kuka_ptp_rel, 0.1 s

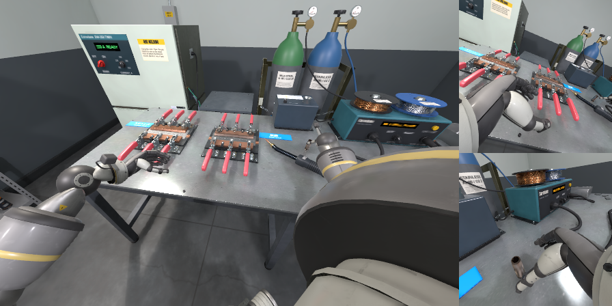R joints 13 41 38 73 -1 -52 100, 448 -781 80, 66 -30 -69, -42 -91 0, 78, tips 13 -6 104, 17 82 106, 3 87 105, -11 87 102, -24 86 87. L joints 59 23 -50 92 -100 45 -141, 603 -90 196, -33 -82 -47, -93 38 0, 50, tips 13 -8 105, 18 -71 105, 3 -71 105, -10 -71 102, -23 -73 92. Torso joints 232. Head -36 40. Camera 192 -49 542, 62 -45 -64, -58 -81 0

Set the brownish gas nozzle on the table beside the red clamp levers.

R: PTP_REL {A1 0.83, A2 0.18, A3 -0.53, A4 -1.39, A5 -0.30, A6 0.77, A7 0.12}
R: GRIP(62.8)
R: SET_index({index_x -0.1, index_y -2.1, index_z -0.1})
R: SET_middle({middle_x 0.0, middle_y -4.0, middle_z 0.0})
R: SET_ring({ring_x 0.0, ring_y -3.6, ring_z 0.0})
R: SET_little({little_x 0.4, little_y -2.8, little_z 1.2})
L: GRIP(50.4)
